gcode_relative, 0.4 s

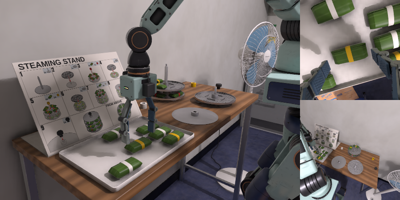R 399 394 60, 0 0 -100, -17 -98 0, 98. Base. Camera 11 917 379, 53 -79 -31, -83 -56 1

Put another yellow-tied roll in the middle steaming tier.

G91 G1 X-0.1 Y0.1 Z-21.4 A0.0 B0.0 C-0.5 S98.0
